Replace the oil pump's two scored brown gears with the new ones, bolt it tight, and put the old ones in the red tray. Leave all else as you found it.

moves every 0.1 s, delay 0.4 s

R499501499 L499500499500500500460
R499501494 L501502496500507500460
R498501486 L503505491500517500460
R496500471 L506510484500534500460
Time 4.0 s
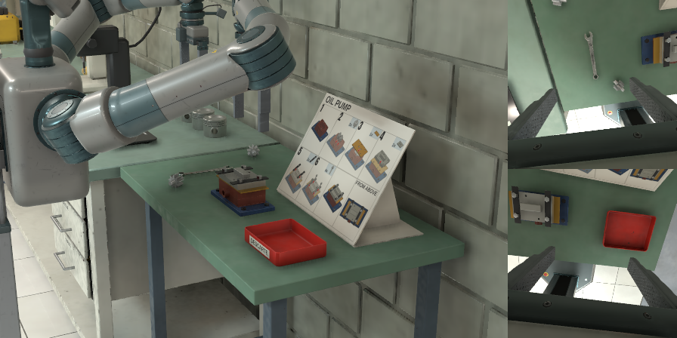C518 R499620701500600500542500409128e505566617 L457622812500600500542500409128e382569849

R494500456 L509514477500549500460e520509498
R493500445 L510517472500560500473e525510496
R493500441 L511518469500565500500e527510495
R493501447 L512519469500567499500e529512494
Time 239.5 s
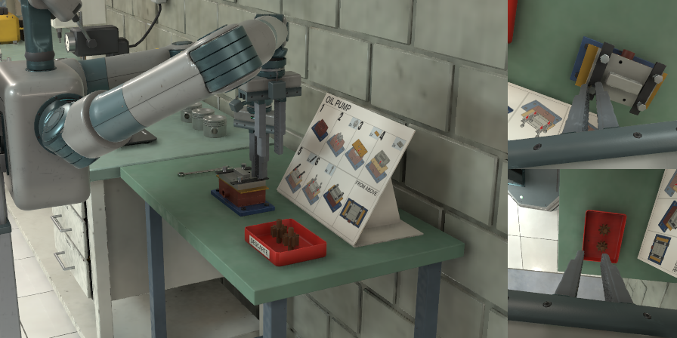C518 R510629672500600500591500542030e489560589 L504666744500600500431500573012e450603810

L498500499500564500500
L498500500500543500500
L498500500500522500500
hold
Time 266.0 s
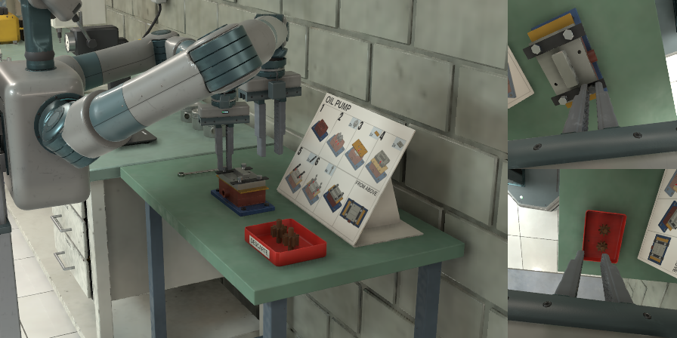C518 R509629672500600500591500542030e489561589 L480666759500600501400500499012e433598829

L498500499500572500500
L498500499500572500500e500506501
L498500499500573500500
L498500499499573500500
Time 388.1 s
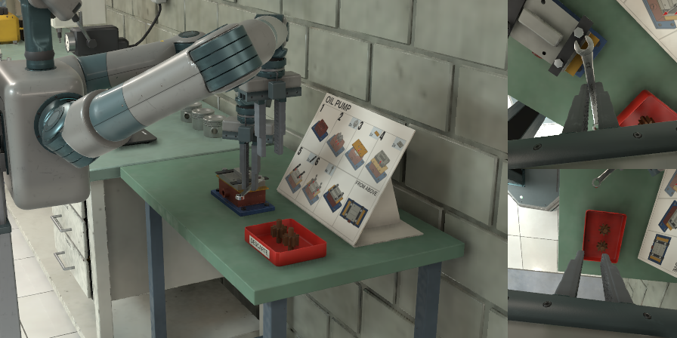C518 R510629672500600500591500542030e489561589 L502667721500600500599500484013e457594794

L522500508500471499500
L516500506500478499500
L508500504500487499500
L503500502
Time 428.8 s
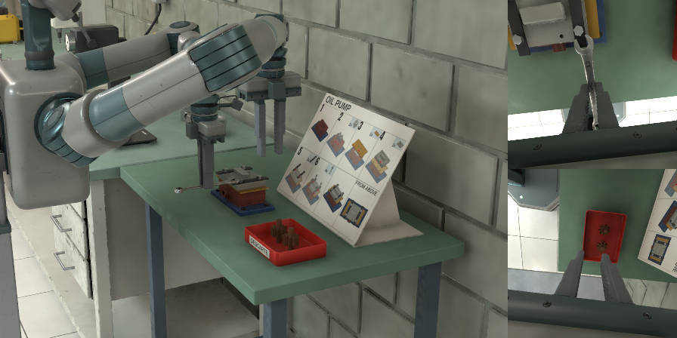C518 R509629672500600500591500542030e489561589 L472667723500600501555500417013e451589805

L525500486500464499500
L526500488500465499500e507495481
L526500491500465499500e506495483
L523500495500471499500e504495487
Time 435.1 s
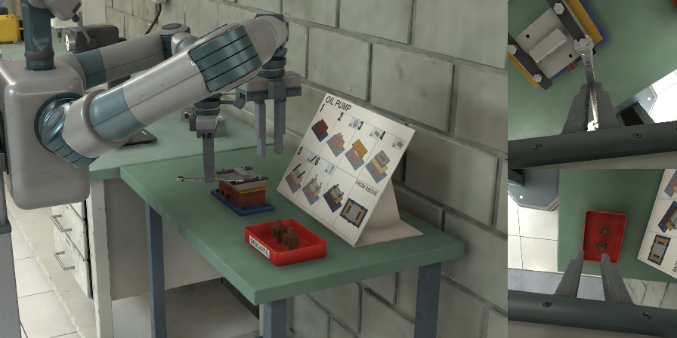C518 R510629672500600500591500542030e489561590 L472667737501600499503499400013e443592817

L489500498
L490500498
L493496499
L496491499
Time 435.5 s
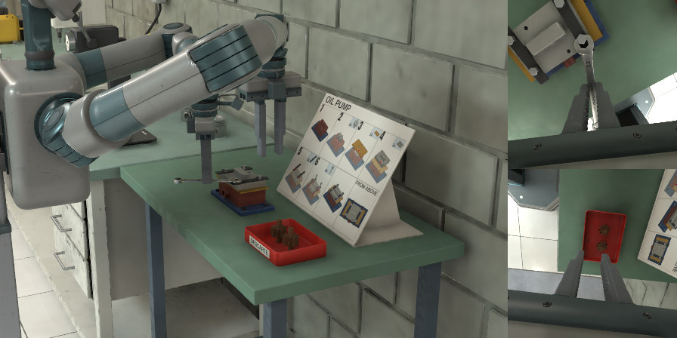C518 R510629672500600500591500542030e489561589 L469667735501600500506500400013e444591816

L498484503500499500500
L498482509
L498485528500496500500
L497492547500494500500
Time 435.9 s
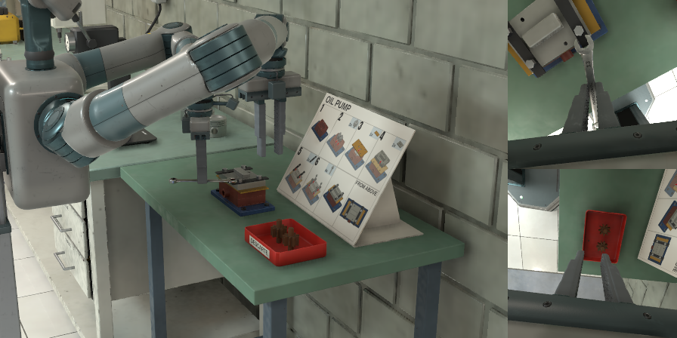C518 R510629672500600500591500542030e489561589 L467666735501600500506500400013e444590815

L497497562499492500500
L496500568500491500500
L496502569500491500500
L496503568501491500500e450507541
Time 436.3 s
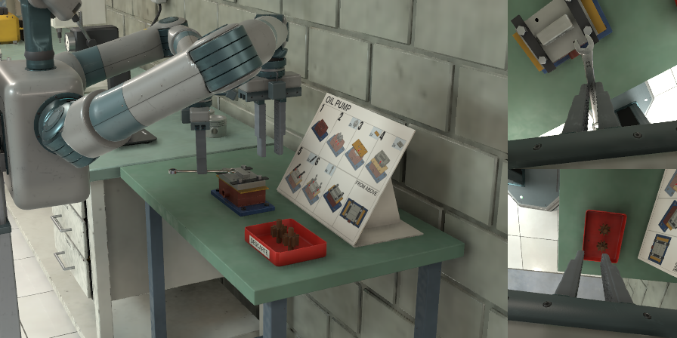C518 R510629671500600500591500542030e489561589 L467660742501600500510500400013e438588821

L496509566501491500500e452507535
L496514565501490500500
L496522563501490500500
L497526562501491500500
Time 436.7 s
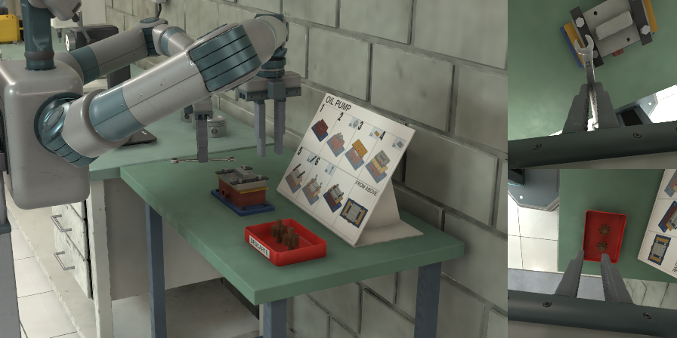C518 R509629672500600500591500542030e489561589 L466661768501600500521499402013e421591838

L497530561501491500500
L497531560500491500500
L496532560500491500500
L496531557501491500500e466516514
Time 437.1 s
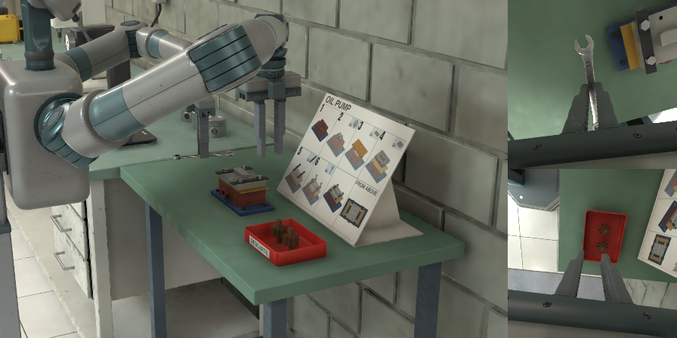C518 R509629672500600500591500542030e489561589 L464668789501600500532500405013e405596848

L497528544e478512508
L498524527501496499500e486510505
L499521511e495509502
L499517503e498508501
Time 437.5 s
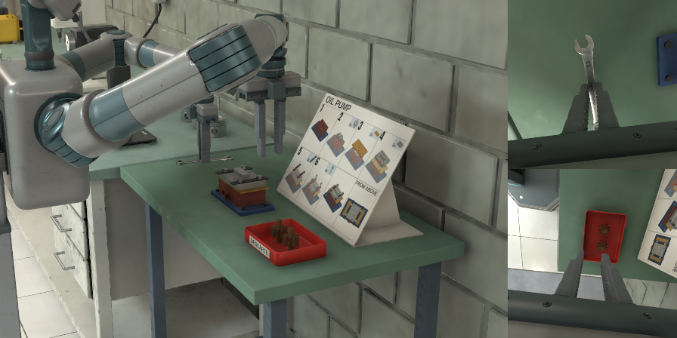C518 R509629672500600500591500542030e489561589 L463678809500600500542500409013e393603854

L499513500e501503500
L499509500e500502500
Le500499500
hold
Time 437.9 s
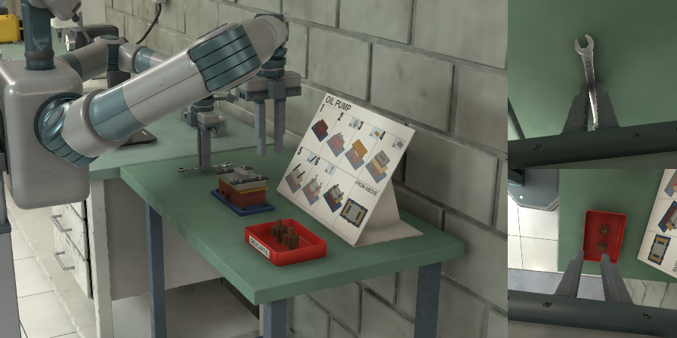C518 R509629672500600500591500542030e489560589 L463685814501600501544500410013e389606855

hold
hold
hold
L499500500500500500500
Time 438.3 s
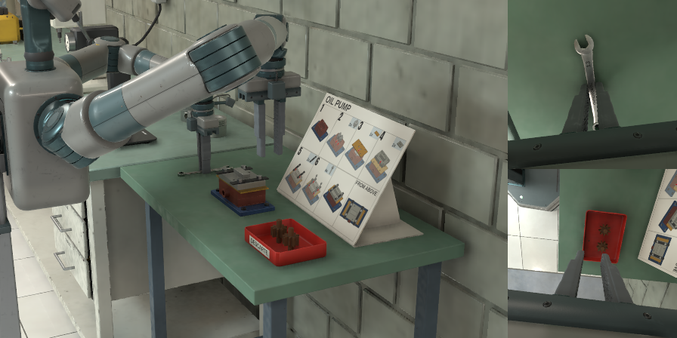C518 R509629672500600500591500542030e489561589 L463687814501600501544500410013e389607855

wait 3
R499500499500500500540 L499501499500500500532
R499501499500500500540
R499501500500500500540
R499501500500500500514
hold
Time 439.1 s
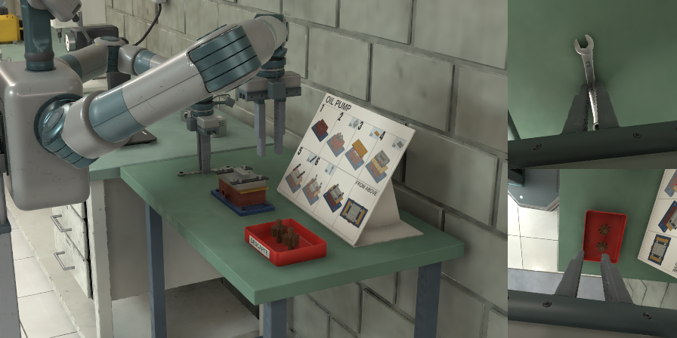C518 R509629672500600500591500542035e489561589 L463687814501600501544500410017e389607855

hold
L500500500
L500497500
L499493499
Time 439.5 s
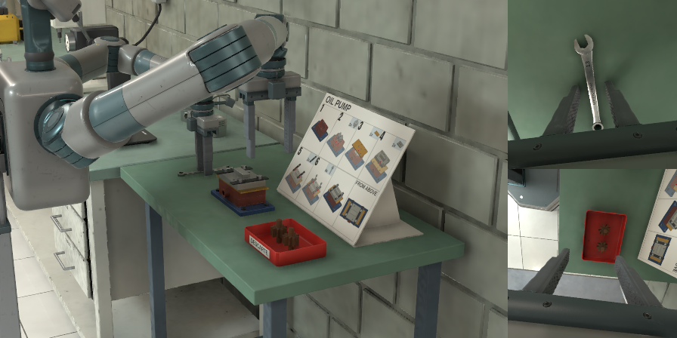C518 R509629672500600500591500542080e489561589 L463687814501600501544500410045e389607855

L499486499
L499478499500500501535
L499468500
L499460500
L499453500
L499448499e498474498
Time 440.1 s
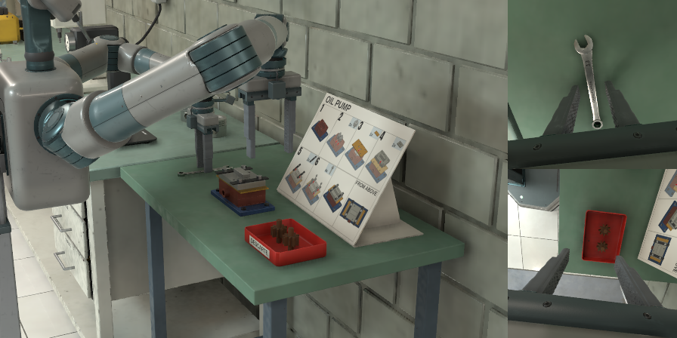C518 R509629672500600500591500542080e489561589 L463681814501600501544500410077e389605855

L499452499
L499461499
L499476500
hold
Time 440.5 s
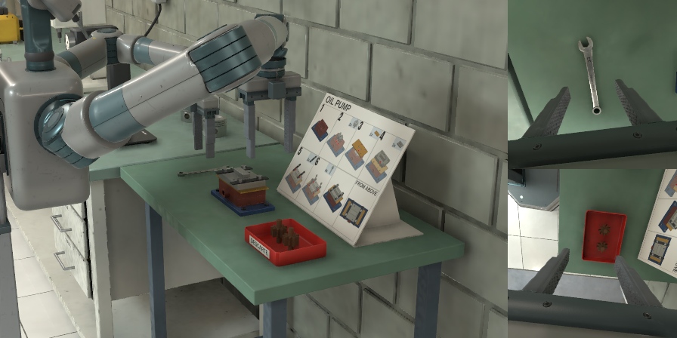C518 R509629672500600500591500542080e489561589 L463668814501600500544500410080e388599854

hold
hold
hold
hold
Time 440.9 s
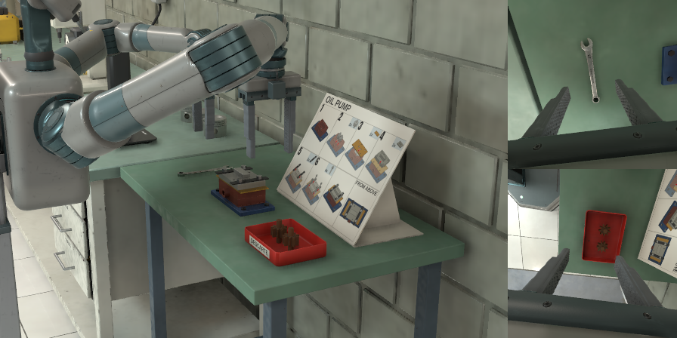C518 R509629672500600500591500542080e489561589 L463657814501600501544500410080e388594854

hold
hold
hold
hold
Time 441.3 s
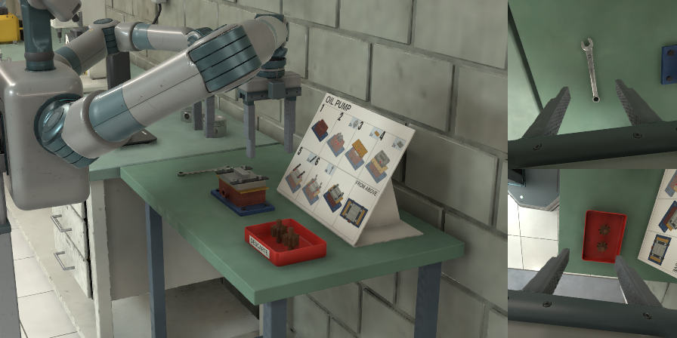C518 R509629672500600500591500542080e489561589 L463657814500600501544500410080e388593854

hold
hold
hold
hold
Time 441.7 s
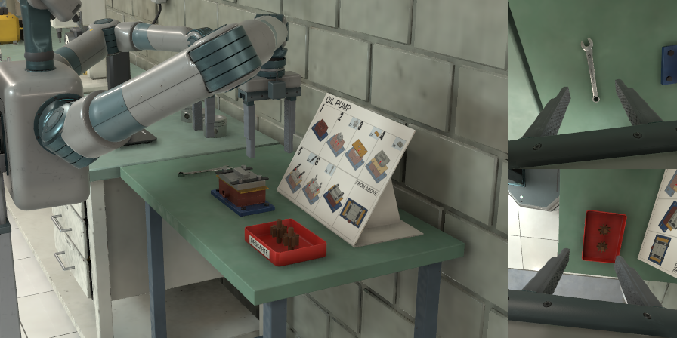C518 R509629672500600500591500542080e489561589 L463657814500600501544500410080e388593854

done
